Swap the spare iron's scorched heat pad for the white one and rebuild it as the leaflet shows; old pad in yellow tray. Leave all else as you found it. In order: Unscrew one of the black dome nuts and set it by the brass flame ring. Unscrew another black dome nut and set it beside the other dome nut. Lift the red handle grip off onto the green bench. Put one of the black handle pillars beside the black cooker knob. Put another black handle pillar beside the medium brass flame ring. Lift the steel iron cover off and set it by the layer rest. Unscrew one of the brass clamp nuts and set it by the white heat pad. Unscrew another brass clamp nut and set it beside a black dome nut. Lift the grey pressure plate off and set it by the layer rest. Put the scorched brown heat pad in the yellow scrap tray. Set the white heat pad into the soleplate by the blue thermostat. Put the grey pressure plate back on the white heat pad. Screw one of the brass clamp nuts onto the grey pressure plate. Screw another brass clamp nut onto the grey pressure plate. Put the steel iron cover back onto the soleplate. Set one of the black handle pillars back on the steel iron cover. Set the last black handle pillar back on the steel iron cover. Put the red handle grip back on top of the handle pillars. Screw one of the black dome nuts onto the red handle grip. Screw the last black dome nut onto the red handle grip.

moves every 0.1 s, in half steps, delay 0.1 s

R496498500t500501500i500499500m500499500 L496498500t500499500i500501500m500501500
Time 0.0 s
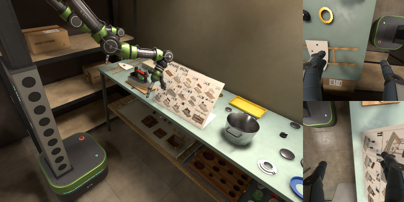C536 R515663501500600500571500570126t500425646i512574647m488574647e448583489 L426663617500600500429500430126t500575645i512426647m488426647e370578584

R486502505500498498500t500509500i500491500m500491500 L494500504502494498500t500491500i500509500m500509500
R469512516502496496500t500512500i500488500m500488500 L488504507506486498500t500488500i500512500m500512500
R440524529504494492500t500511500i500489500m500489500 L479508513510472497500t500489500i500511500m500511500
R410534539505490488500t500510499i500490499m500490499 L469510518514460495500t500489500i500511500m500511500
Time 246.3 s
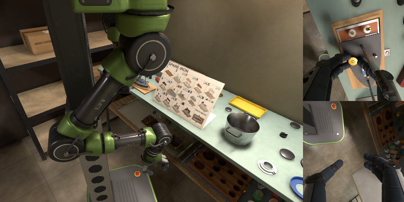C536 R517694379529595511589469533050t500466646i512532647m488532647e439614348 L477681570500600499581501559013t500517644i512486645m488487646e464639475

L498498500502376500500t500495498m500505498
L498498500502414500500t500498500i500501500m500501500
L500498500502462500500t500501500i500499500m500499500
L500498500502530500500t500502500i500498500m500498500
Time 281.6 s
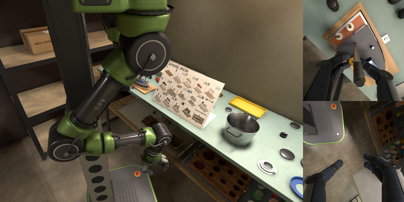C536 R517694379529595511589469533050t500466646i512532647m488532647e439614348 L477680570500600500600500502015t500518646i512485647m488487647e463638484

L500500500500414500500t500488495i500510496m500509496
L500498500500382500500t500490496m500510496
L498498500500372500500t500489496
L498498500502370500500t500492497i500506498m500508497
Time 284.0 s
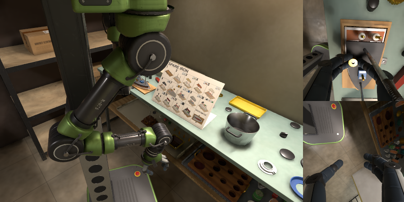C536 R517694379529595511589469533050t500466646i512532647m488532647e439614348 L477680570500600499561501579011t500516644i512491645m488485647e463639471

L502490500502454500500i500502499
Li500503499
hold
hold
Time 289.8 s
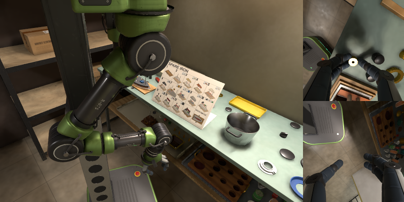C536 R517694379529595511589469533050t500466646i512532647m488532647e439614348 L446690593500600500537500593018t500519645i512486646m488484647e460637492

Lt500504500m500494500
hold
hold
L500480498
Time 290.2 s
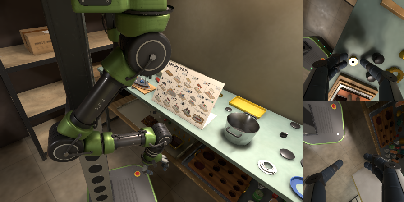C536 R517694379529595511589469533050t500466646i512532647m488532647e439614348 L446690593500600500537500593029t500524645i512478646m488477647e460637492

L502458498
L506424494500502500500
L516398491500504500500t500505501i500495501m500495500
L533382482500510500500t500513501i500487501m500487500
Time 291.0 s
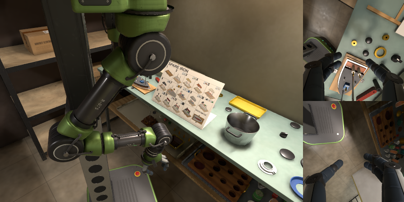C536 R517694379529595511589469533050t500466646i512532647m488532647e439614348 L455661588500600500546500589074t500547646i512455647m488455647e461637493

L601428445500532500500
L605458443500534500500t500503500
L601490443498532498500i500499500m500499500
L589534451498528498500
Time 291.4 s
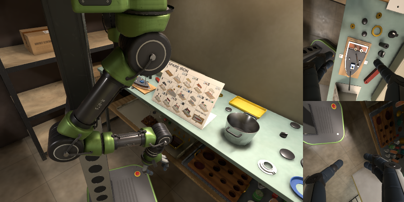C536 R517694379529595510589469533050t500466646i512532647m488532647e439614348 L472650579499600501562500578098t500558645i512443646m488443646e464638489

L572570460498524498500
L547598472500516500500
L529608483500510500500
L513592491
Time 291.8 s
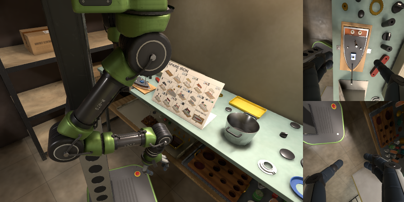C536 R517694379529595511589469533050t500466646i512532647m488532647e439614348 L484662572499600500572500569099t500559645i512443646m488443646e464639479

L504566496
L500536498
hold
hold
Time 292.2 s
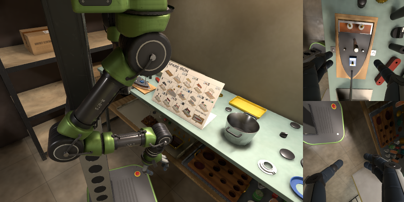C536 R517694379529595511589469533050t500466646i512532647m488532647e439614348 L485673572499600500573500569099t500559645i512443646m488443646e464639477

hold
L500498500
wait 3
L500512500
L500526500
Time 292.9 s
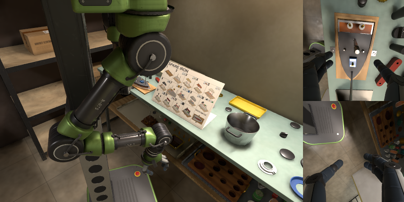C536 R517694379529595511589469533050t500466646i512532647m488532647e439614348 L485674572500600500573500569099t500559645i512443646m488443646e464639476

L500542498
L500546498t500496500i500505500m500505500
L500542498t500495500i500506500m500506500
L500532500t500495500
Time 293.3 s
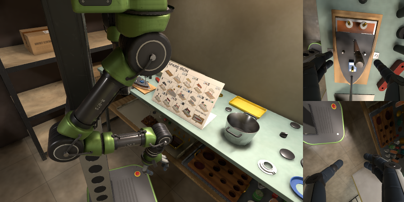C536 R517694379529595511589469533050t500466646i512532647m488532647e439614348 L485681572500600500573500569096t500557645i512445646m488444646e463639475

L500520500t500495500i500506500m500506500
L500510500500498498500t500495500i500506500m500506500
Lt500495500i500501500m500506500
Lt500495500m500506500
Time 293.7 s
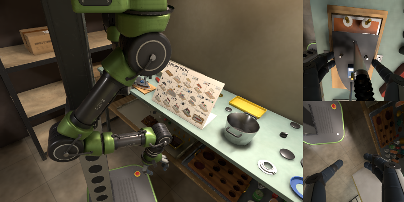C536 R517694379529595511589469533050t500466646i512532647m488532647e439614348 L485684572500600500573500569085t500552645i512449646m488450646e463639474

Lt500499500i500502500m500501500
Lt500488500i500511500m500509500
Lt500476498i500521499m500518499
Lt500468495i500527498m500526498
hold
Lt500468494i500528497m500527497
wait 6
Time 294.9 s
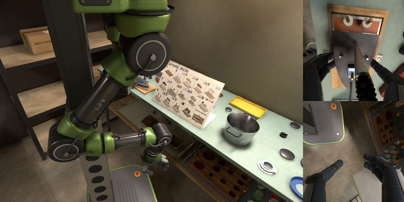C536 R517694378529595511589469533050t500466646i512532647m488532647e439614348 L485684572500600500572500569078t500547645i512450646m488453646e463639474

L498484500
L500468500
L500452500
L500444498
L500438498
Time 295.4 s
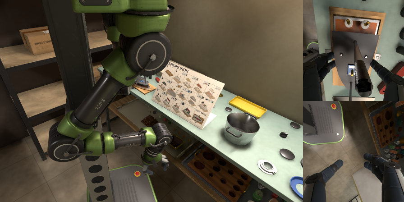C536 R517694379529595510589469533050t500466646i512532647m488532647e439614348 L485680572500600500572500569078t500547645i512450646m488453646e464639475

L500438498
L500438500
L500442498
L500442498
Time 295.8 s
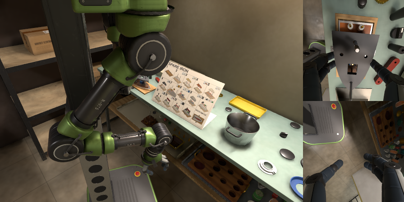C536 R517694379529595511589469533050t500466646i512532647m488532647e439614348 L485670572500600500572500569078t500547645i512450646m488453646e464639478

L500442498
L500440500
L500440500
L496430500
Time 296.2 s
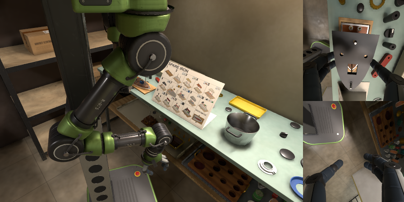C536 R517694379529595511589469533050t500466646i512532647m488532647e439614348 L485661572500600500572500569078t500547645i512450646m488453646e464639480

L492420506
L475418519
L458426536
L435448557
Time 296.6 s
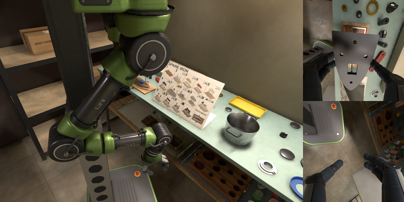C536 R517694379529595511589469533050t500466646i512532647m488532647e439614348 L483647574501600500572500569078t500547645i512450646m488453646e464638490

L416472572500498502500
L406498579
L404516581500498500500
L404530579500498500500
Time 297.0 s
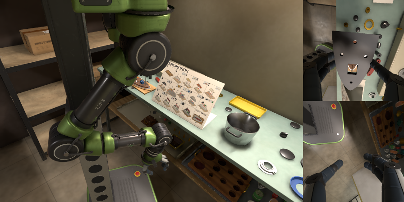C536 R517694379529595511589469533050t500466646i512532647m488532647e439614348 L468644586500600500572500570078t500547645i512450646m488453646e461635503

L406538577
L410544575502496502500
L412548576
L414554574
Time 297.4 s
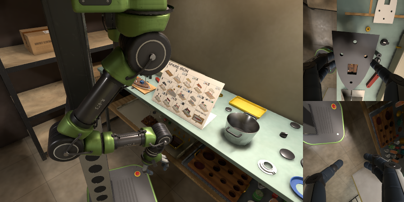C536 R517694379529595511589469533050t500466646i512532647m488532647e439614348 L452652600500600499571500571078t500547645i512450646m488453646e455631513

L414560572502498500500
L418564570
L420568568502498500500
L424574566
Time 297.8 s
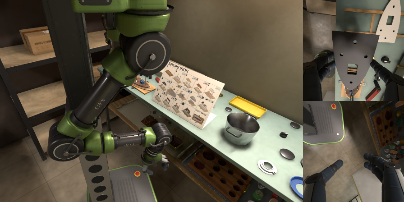C536 R517694379529595511589469533050t500466646i512532647m488532647e439614349 L437663613501600499570500572078t500547645i512450646m488453646e449625522

L427578562502498502500
L437582555502498502500
L448580545
L466566528
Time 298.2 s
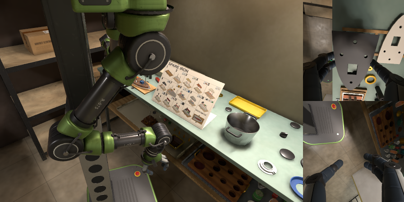C536 R517694379529595511589469533050t500466646i512532647m488532647e439614349 L424678624501600499569500572078t500547645i512450646m488453646e442617532

L481548515
L494524506
L500508500
hold
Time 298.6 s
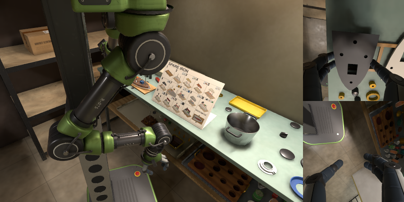C536 R517694379529595511589469533050t500466646i512532647m488532647e439614349 L421686627500600500569500572078t500547645i512450646m488453646e440613536

L502494498500498500500
L502494498
hold
hold
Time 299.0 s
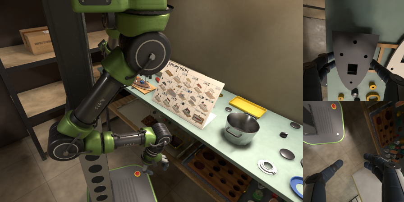C536 R517694379529595510589469533050t500466646i512532647m488532647e439614349 L421687627500600500568500573078t500547645i512450646m488453646e440613536

hold
hold
L502492496
hold
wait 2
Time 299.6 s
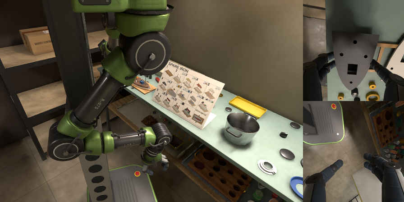C536 R517694379529595510589469533050t500466646i512532647m488532647e439614349 L421686627500600500568500573078t500547645i512450646m488453646e440614535

L502502498
L500508500500502498500
L500512500498502498500
L500514500t500476497i500522499m500521498
L500510498t500492500i500507500m500507500
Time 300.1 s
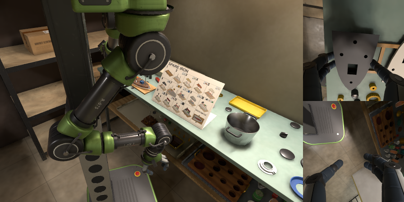C536 R517694379529595510589469533050t500466646i512532647m488532647e439614349 L421689628501600499569500572078t500547645i512450646m488453646e439612537

Lt500501500i500499500m500499500
Lt500502500i500498500m500498500
Lt500503500i500497500m500497500
Lt500503500i500496500m500496500
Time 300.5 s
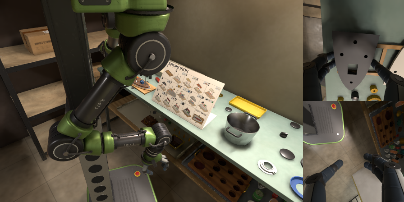C536 R517694379529595511589469533050t500466646i512532647m488532647e439614349 L421690628501600499569500572084t500550645i512448646m488451647e439611538

Lt500510500i500491500m500491500
Lt500508500i500494500m500493500
Li500497500
Li500501500
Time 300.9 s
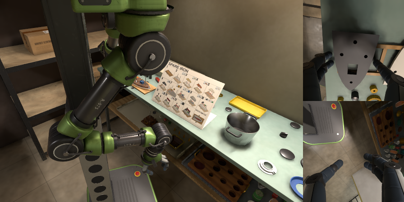C536 R517694379529595511589469533050t500466646i512532647m488532647e439614348 L421690628501600499569500572099t500559645i512442646m488443647e439611538

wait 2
L502480498
L502460498
L506444494
L515440485t500498500i500502500m500501500
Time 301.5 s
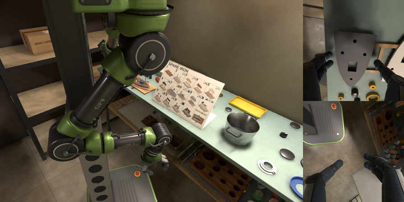C536 R517694379529595510589469533050t500466646i512532647m488532647e439614348 L421686628501600499569500572099t500559645i512442646m488443647e439612537

L540444464
L563452445
L586464424500502500500
L597474415
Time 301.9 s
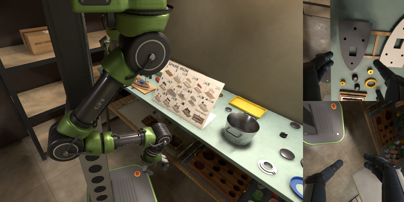C536 R517694379529595510589469533050t500466646i512532647m488532647e439614348 L430676620501600499569500572096t500557645i512444646m488444647e446623526

L603482409500502500500
L605488407500502500500
L605492407
L603494407500504500500
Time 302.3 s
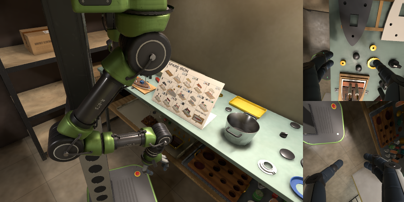C536 R517694379529595510589469533050t500466646i512532647m488532647e439614348 L448673604501600500570500571096t500557645i512444646m488444647e456632509

L603496407
L603498407
L603498409500502500500
L603500409
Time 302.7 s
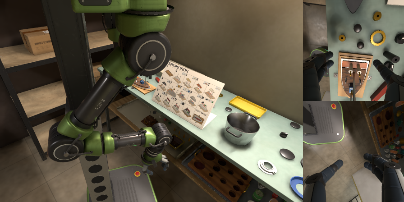C536 R517694379529595510589469533050t500466646i512532647m488532647e439614348 L466673588500600500571500570096t500557645i512444646m488444647e462637492

L599500413500502500500
L590502419
L569502438500502500500
L550502455
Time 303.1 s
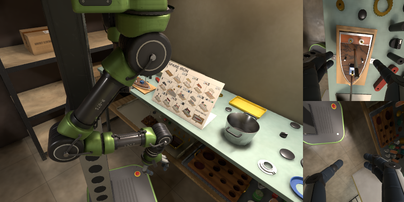C536 R517694378529595511589469533050t500466646i512532647m488532647e439614348 L482673574499600500572500570096t500557645i512444646m488444647e464639478

L527502475
hold
L502500498
hold
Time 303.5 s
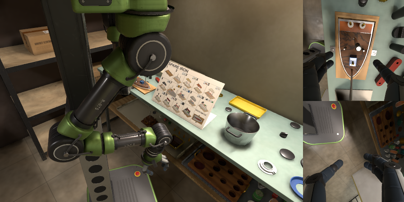C536 R517694379529595511589469533050t500466646i512532647m488532647e439614348 L485674571500600500572500569096t500557645i512444646m488444647e464639475

hold
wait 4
L500502500
hold
hold
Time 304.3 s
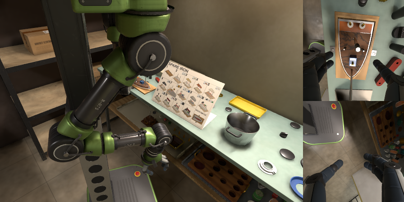C536 R517694379529595511589469533050t500466646i512532647m488532647e439614348 L485674571500600500572500569096t500557645i512444646m488444647e464639476

hold
L498514500
L498530500
L498546500
L500552500500500498500t500495500i500505500m500504500
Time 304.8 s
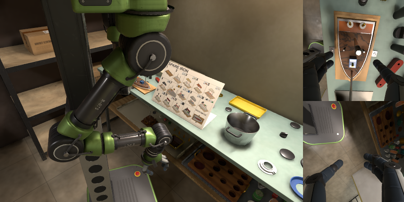C536 R517694379529595511589469533050t500466646i512532647m488532647e439614348 L485677571500600500572500569096t500557645i512444646m488444647e464639475

L500548498t500494500i500506500m500505500
L500538498t500494500i500506500m500505500
L500522498t500494500i500506500m500505500
Lt500494500i500501500m500505500
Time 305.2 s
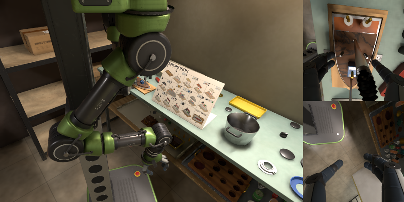C536 R517694379529595511589469533050t500466646i512532647m488532647e439614348 L485685571500600500572500569086t500551645i512449646m488448647e463639474

Lt500499500m500505500
Lm500505500
Lt500498500i500502500m500501500
Lt500488500i500509501m500507500
Lt500479499i500515501m500513500
Lt500474497i500520500m500518499
Lt500476497i500520499m500518499
Lt500476497i500521499m500519499
